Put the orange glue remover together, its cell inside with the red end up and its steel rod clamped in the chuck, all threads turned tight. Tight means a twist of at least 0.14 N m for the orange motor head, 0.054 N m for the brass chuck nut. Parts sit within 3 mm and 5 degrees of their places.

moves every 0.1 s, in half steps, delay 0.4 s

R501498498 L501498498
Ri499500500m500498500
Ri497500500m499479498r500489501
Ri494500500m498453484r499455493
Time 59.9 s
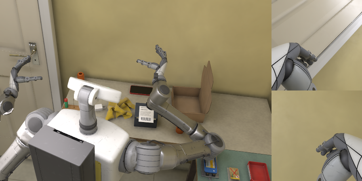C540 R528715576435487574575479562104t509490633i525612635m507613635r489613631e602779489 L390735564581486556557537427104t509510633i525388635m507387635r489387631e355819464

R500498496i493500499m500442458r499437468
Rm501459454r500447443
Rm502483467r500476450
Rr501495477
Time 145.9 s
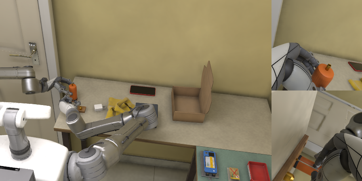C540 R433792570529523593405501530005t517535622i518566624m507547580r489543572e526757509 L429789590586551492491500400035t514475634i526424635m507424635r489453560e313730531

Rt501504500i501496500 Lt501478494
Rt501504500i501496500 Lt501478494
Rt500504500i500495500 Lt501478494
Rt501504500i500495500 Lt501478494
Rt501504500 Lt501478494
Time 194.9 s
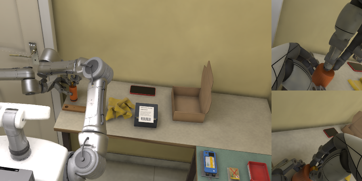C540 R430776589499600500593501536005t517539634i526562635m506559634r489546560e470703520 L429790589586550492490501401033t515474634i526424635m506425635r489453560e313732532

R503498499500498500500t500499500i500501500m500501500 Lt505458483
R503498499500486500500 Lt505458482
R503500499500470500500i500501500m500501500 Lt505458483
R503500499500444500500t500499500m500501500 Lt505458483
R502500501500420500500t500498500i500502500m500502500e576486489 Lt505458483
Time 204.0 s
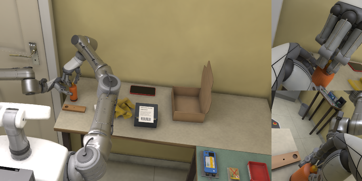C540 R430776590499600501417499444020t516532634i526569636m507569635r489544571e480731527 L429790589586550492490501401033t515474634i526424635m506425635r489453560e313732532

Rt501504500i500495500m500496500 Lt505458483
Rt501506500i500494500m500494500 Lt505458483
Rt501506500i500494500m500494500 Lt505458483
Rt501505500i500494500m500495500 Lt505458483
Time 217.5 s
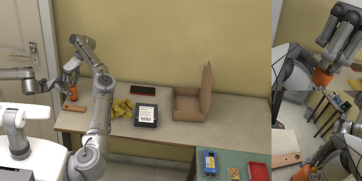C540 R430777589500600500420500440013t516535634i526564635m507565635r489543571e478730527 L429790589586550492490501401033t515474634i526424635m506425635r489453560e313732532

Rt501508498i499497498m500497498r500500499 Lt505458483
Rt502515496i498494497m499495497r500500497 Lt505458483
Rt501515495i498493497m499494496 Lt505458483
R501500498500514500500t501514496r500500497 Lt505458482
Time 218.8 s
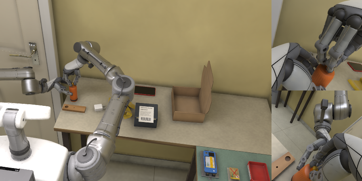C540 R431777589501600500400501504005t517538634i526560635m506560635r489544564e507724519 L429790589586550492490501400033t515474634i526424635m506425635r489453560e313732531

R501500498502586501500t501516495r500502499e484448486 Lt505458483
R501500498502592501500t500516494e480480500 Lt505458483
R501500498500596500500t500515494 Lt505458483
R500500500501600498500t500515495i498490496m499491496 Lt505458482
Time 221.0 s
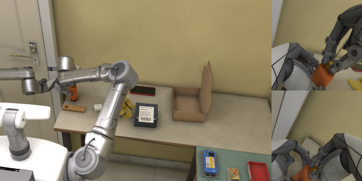C540 R430777589500600500515500599005t517538634i525559636m506560635r489547560e499702515 L429790589586550492490501401033t515474634i526424635m506425635r489453560e313732532

R503500499499412502500t499516494i497491496 Lt505458483
R502498501499412502500t499515494 Lt505458482
R502498501501412503500t498515494 Lt505458483
R501498498501432503500t498515495 Lt505458483
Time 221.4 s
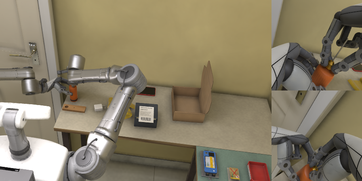C540 R431777589501600500462501593005t517538634i526560636m507560635r489547560e508704512 L429790589586550492490501400033t515474634i526424635m506425635r489453560e313732532

R501498498499464502500t498515495 Lt505458483
R499498497499488502500t498515495i498489496 Lt505458482
Rt498515495 Lt505458482
Rt498515495 Lt505458483
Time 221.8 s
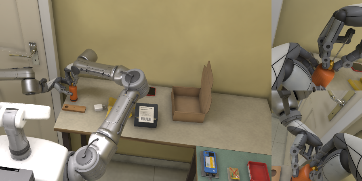C540 R431777589500600500414500550005t517539634i526561636m507560635r489547560e513714514 L429790589586550492490501400034t515474634i526424635m506425635r489453560e313732532

R501500498499520497500t498511497i498492498m500496498 Lt505458483
R501500498499552497500t498513496i498492497m500495497 Lt505458482
R501500498500576500500t498516495i498490497m499493497e482428481 Lt505458482
R501502498502584501500t498516494 Lt505458483
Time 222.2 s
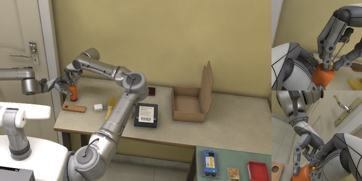C540 R431777589499600500411499546005t517538634i526560636m507560635r489547560e513716515 L429790589586550492490501401033t515474634i526424635m506425635r489453560e313732531

R501502498502586501500t498516494i498491496 Lt505458483
R500504500500590500500t498515494 Lt505458483
R502504501500594500500t498515495m500493496e448482513 Lt505458483
R502502501500594500500t498515495i497492497 Lt505458483
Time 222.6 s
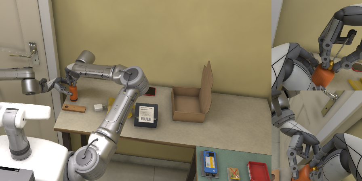C540 R431777589500600500441500581005t517539634i527559636m506560636r489547560e510704511 L429790589586550492490501400033t515474634i526424635m506425635r489453560e313732532

R500502500500586500500t498515495m500494497 Lt505458483
R502502501501554498500t498516495 Lt505458483
R503502499t498516495 Lt505458483
Rt498516495 Lt505458483
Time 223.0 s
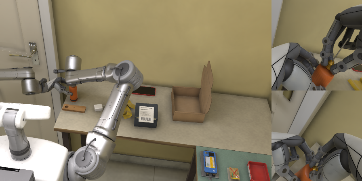C540 R431777589499600500495500600004t517538634i527559635m506559635r489547560e504700512 L429790589586550492490501400033t515474634i526424635m506425635r489453560e313732532

Rt498516495 Lt505458483
R503502499500492500500t497516495e503500499 Lt505458483
R503502499500460500500t497516495e532506493 Lt505458483
R503500499499428502500t497516494 Lt505458483
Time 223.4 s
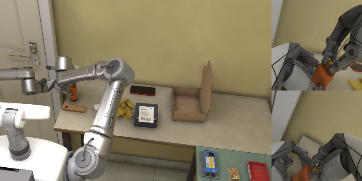C540 R430777589500600500527500596005t517538634i526559635m506559635r489547560e494698514 L429790589586550492490501401033t515474634i526424635m506425635r489453560e313732532

R504500500499410502500t497516494 Lt505458483
R503500499499408502500t497515494e552518489 Lt505458483
R502500501500410500500t497515494 Lt505458482
R502498501500414500500t497515495 Lt505458482
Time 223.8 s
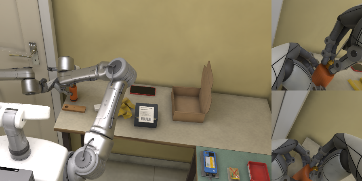C540 R430777589500600500508500600005t517539634i526560635m506560635r489547560e497698514 L429790589586550492490501401033t515474634i526424635m506425635r489453560e313732532

R502498501501416503500t497515495e526558514 Lt505458483
R500498500501418503500t496515495i498490496e527588523 L501518498t505458483
R503498499500438504500t496515494 Lt505458483
R501498498498468504500t496515494 Lt505458482
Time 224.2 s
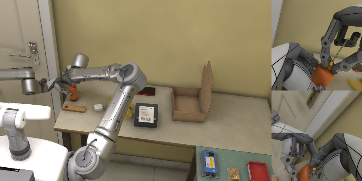C540 R431777589501600500447501585005t517539634i526560636m506560635r489547560e507701511 L429790589586550492490501400033t515474634i526424635m506425635r489453560e313732532

Rt496515495i497491497 Lt505458482
Rt496515495 Lt505458482
Rt496515495 L501516498t505458483
R500498500498500495500t496515495 Lt505458483
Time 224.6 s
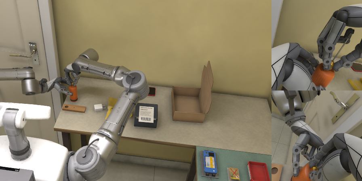C540 R431777589500600500413500550004t517539633i527559635m506560635r489547560e513714514 L429790589586550492490501400033t515474634i526424635m506425635r489453560e313732531

R499498502495500487500t496515495 Lt505458483
R499498502493524486500t496515495i498491496 Lt505458482
R500498500500558491500t496515495 Lt505458483
R503498499504582495500t496516494e475426482 Lt505458483
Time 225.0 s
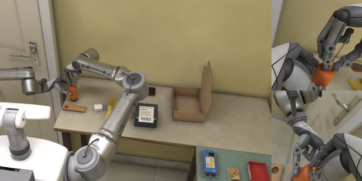C540 R431777589500600499413500549005t517539634i526560636m506560635r489547560e513716514 L429790589586550492490501400033t515474634i526424635m506425635r489453560e313732532

R501498498506588496500t496516495m500494498 Lt505458483
R501498498506590496500t495515495 Lt505458483
R500498500508590497500t495515494 Lt505458483
R502500501508590497500t495515495m500493497e434476509 Lt505458482
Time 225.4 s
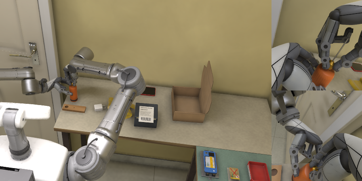C540 R431777589507600496435508576005t517539634i526560635m506559635r489547560e507705513 L429790589586550492490501401033t515474634i526424635m506425635r489453560e313732532

R502500501506590496500t495515495 L501518498t505458482
R500498500506592496500t495515495m500494497 Lt505458483
R503498499506590496500t495516494e407496516 Lt505458483
R503500499507590494500t495516494 Lt505458483
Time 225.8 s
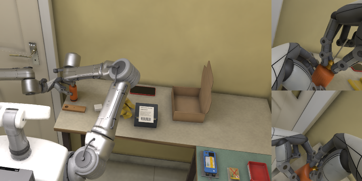C540 R430777589506600496493505600005t517538634i526560635m506559636r489547560e497697513 L429790589586550492490501400033t515474634i526424635m506425635r489453560e313732532

R503498499505590494500t495516494 Lt505458483
R501498498504568495500t495516494 Lt505458483
R503498499501532498500t495516494 Lt505458483
Rt495515495 Lt505458482
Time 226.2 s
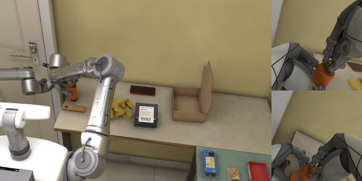C540 R430777589506600496556500583005t517538634i526559635m506559636r489547560e479695516 L429790589586550492490501401033t515474634i526424635m506425635r489453560e313732532

Rt495515495 Lt505458482
Rt495515495 Lt505458483
R503500499498476499500t495516494e515492496 Lt505458483
R503498499497440503500t494516494 Lt505458483
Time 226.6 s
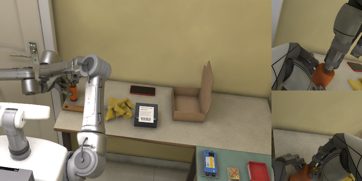C540 R430777589506600496578498562005t517538634i526559635m506559636r489547560e470697517 L429790589587549492490501401033t515474634i526424635m506425635r489453560e313733532

R503498499494416504500t494515494i498492497 L501516498t505458483
R504500500494408504500t494515494e594498488 Lt505458483
R503498499493406506500t494515495 Lt505458482
R503498499493406506500t494516495 Lt505458483
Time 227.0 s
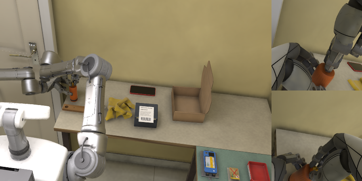C540 R430777589507600496565498576005t517538634i526559635m506560636r489547560e475695516 L429790589587549492490501401033t515474634i526424635m506425635r489453560e313733532

R503498499495406506500t494516495e582522489 L501518498t505458483
R503498499495406506500t494516494 Lt505458483
R503498499493406506500t494516494 Lt505458482
R503500499493408506500t494515494 Lt505458483
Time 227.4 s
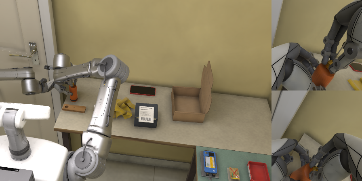C540 R430777589508600495514504599005t517538634i526559635m506559635r489547560e489695514 L429790589586550492490501400033t515474634i526424635m506425635r489453560e313732532

R501498498497430507500t494515495 Lt505458483
R500498500499464506500t494515495 Lt505458483
R500498500t494515495 Lt505458482
R501498498500498500500t494515495 Lt505458482
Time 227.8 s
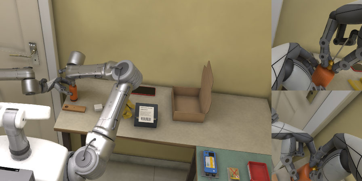C540 R431777589508600495450508586005t517539634i526560635m506559635r489547560e503700512 L429790589586550492490501400033t515474634i526424635m506425635r489453560e313733532

Rt494515495 Lt505458483
R501500498501524498500t494515495e484478497 Lt505458483
R501500498503560497500t494515495 Lt505458483
R501498498506586496500t494516495i497491497m500493497 Lt505458482
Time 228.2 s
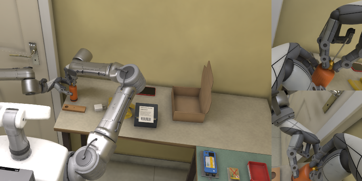C540 R431777589506600496431507572005t517538634i526560635m506559635r489547560e507705513 L429790589586550492490501400033t515474634i526424635m506425635r489453560e313732532

R500500500506598496500t494515495i497490497 Lt505458483
R500500500507604494500t494515494e422474510 Lt505458483
R502500501507606494500t494515494 Lt505458483
R502500501507606494500t494516494e394488515 Lt505458482
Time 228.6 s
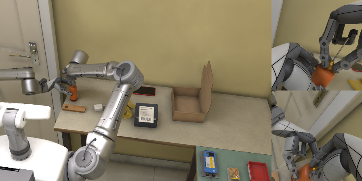C540 R431777589507600496454507588005t517539634i526560635m506560635r489547560e504700512 L429790589586550492490501400033t515474634i526424635m506425635r489453560e313732532

R503500499507606494500t494516494 Lt505458483
R501498498507590494500t494517494i498491496m500494497 Lt505458483
R501498498504552495500t494516494 Lt505458483
R503498499499502497500t494516494e488502501 Lt505458482
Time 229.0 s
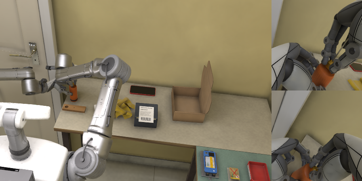C540 R430777589506600495526503597005t517538634i526559636m506559635r489547560e490694513 L429790589586550492490501401033t515474634i526424635m506425635r489453560e313732532

R503500499496448500500t494516494i498492497e545492492 Lt505458482
R503500499494410504500t494516494 Lt505458483
R503498499491394505500t494516494e607506488 Lt505458483
R503498499491392505500t494516495 Lt505458483
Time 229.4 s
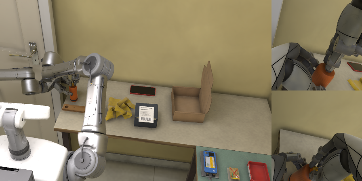C540 R430777589506600496567498574005t517538634i526559635m506559636r489547560e473694516 L429790589587549492490501401033t515474634i526424635m506425635r489453560e313733532

R503500499493392506500t494516495e591526489 Lt505458482
R503500499493394506500t494516495 Lt505458482
R503498499493400506500t494516494 Lt505458483
R502500501495410506500t494515494m500493496 Lt505458483
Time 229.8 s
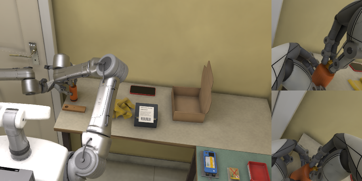C540 R430777589508600495505504600005t517538634i527559635m506560636r489547560e492695513 L429790589586550492490501400033t515474634i526424635m506425635r489453560e313732532

R500500500497444507500t494515494i497491496 Lt505458483
R501498498498484504500t494516494e515528507 Lt505458482
R501498498501534498500t494516494m500494497e497500501 Lt505458482
R501500498503570497500t494516494i497491497 Lt505458483
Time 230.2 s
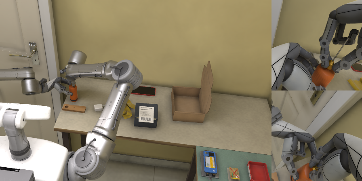C540 R430777589508600496439508578005t517538634i527559636m506559635r489547560e505702512 L429790589586550492490501400033t515474634i526424635m506425635r489453560e313733532

R501500498506592496500t494515495 Lt505458483
R501500498508602497500t494515494 Lt505458483
R500500500509606495500t494515495e418476515 Lt505458483
R500498500507606494500t494515495 Lt505458483
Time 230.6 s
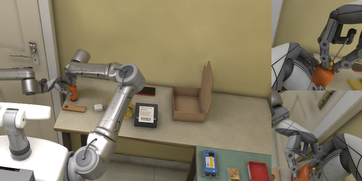C540 R431777589507600496451507587005t517539634i527559635m507560635r489547560e505702512 L429790589586550492490501400033t515474634i526424635m506425635r489453560e313732531

R502498501507608494500t494515495e388490519 Lt505458482
R503500499507608494500t494516494 Lt505458483
R501498498505576494500t494516494 Lt505458483
R501498498503534495500t494516494 Lt505458483
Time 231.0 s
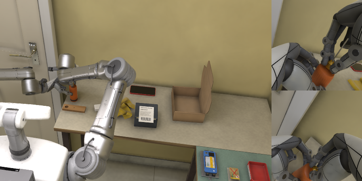C540 R430777589506600496523503597005t517538634i526559636m507560635r489547560e491697515 L429790589586550492490501401033t515474634i526424635m506425635r489453560e313732532

R503498499498478499500t494516494 Lt505458482
R504500500495430502500t494515495e566494491 Lt505458482
R504498500494402504500t494515495 Lt505458483
R503498497493394506500t494516495e602510485 Lt505458483
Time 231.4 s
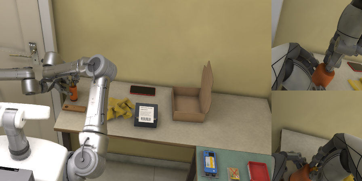C540 R430777589506600496569498572005t517538634i526559636m507560635r489547560e475697517 L429790589587549492490501401033t515474634i526424635m506425635r489453560e313733532

R503500499493394506500t494516494 Lt505458483
R503500499493394506500t494516494 Lt505458482
R503500499493396506500t494516494e565530493 Lt505458483
R503500499493402506500t494516494 Lt505458483
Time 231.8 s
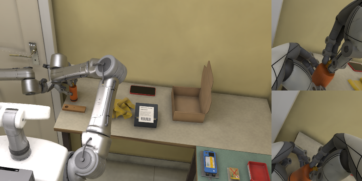C540 R430777589507600496525502597005t517538634i526559636m507560635r489547560e486696515 L429790589586550492490501400033t515474634i526424635m506425635r489453560e313733532

R503498499495424506500t494515495 Lt505458483
R503498499497458505500t494515495 Lt505458483
Rt494515495 Lt505458482
Rt494516494 Lt505458482
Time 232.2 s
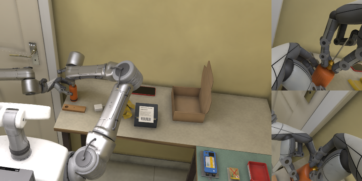C540 R430777589508600496446508584005t517538634i526559636m507560635r489547560e505702513 L429790589586550492490501400033t515474634i526424635m506425635r489453560e313733532

Rt494516494 Lt505458483
R503500499500518500500t494516494 Lt505458483
R503500499502554496500t494515494 L501516498t505458483
R501500498504582495500t494515495 Lt505458482
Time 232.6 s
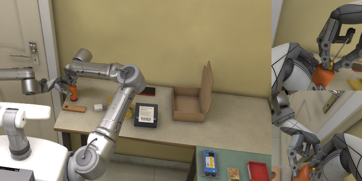C540 R430777589507600497431507572005t517538634i526559636m507560635r489547560e508706513 L429790589586550492490501401033t515474634i526424635m506425635r489453560e313733532

R500500500507598494500t494515495e439460503 Lt505458482
R500498500508596497500t494515495 Lt505458483
R501498498506562496500t494515494 Lt505458483
Rt494516494 Lt505458483
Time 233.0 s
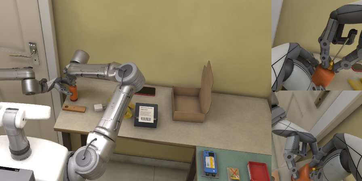C540 R431777589507600496451507587005t517539634i526560636m507560635r489547560e506703512 L429790589586550492490501400033t515474634i526424635m506425635r489453560e313732532

R503500499501504498500t494516494 Lt505458482
Rt494516495 Lt505458482
Rt494516495 Lt505458483
R503498499t496511497i498493498m500495498 Lt505458483
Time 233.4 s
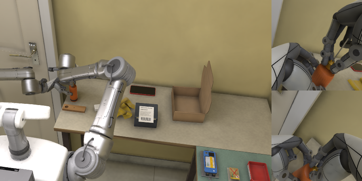C540 R430777589507600496502504600005t517538634i526559636m507560635r489547560e495696513 L429790589586550492490501401033t515474634i526424635m506425635r489453560e313732532

Rt499503499i500498499m500498499 Lt505458483
Rt500500499i500501500m500501500 Lt505458483
Rt500499500 Lt505458482
Ri499501500m500501500 Lt505458482
Rt500499500 Lt505458483
Rt500497499i500503499m500503499 Lt505458483
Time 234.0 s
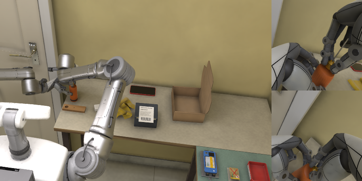C540 R430777589507600496503503600007t516537634i526560636m507561636r489547560e495696513 L429790589586550492490501401033t515474634i526424635m506425635r489453560e313732532

Rt499494499i500508499m500508499r500498503 Lt505458483
Rt499495500i500509499r500497507 Lt505458482
Rt500498501i499505500m500504500r500497507 Lt505458482
Rt500501501r500499506 Lt505458483
R502498501i500499500m500499500r500500504 Lt505458483
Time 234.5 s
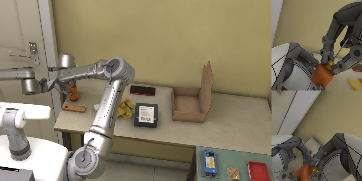C540 R430777589507600496503503600013t516535634i526563636m507564635r489547560e495696513 L429790589586550492490501400033t515474634i526424635m506425635r489453560e313732532

R503496499499498502500i500499500r500500503 Lt505458483
R501498498499490502500 Lt505458482
R501500498499480502500i500499500r500500501 Lt505458482
R502500501501472503500 Lt505458483
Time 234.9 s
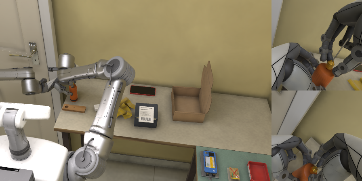C540 R431777589507600496503504600022t515532634i525570635m507570635r489543569e495696513 L429790589586550492490501400033t515474634i526424635m506425635r489453560e313732532

R503498499501470503500e524508496 Lt505458483
R503500499500466504500 Lt505458483
R503500499500464504500 Lt505458482
R504500500500464504500 Lt505458483
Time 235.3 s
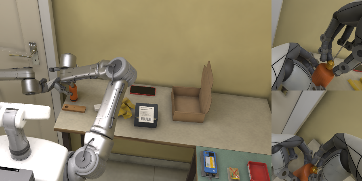C540 R430776589507600496493504600020t516532634i525569635m507569635r489543571e497697513 L429790589586550492490501400033t515474634i526424635m506425635r489453560e313732532

R503500499500464504500 Lt505458483
R502500501500464504500e516512499 Lt505458483
R502502501500464504500 Lt505458483
R503500499500464504500 Lt505458482
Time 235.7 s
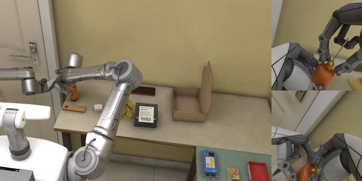C540 R431776589505600498468503595020t516532634i525569635m507569635r489544571e503699512 L429790589586550492490501400033t515474634i526424635m506425635r489453560e313732532

R503500499500464504500 Lt505458483
R501500498501464503500 Lt505458483
R501502498499466502500 Lt505458483
R501500498499472502500 Lt505458482
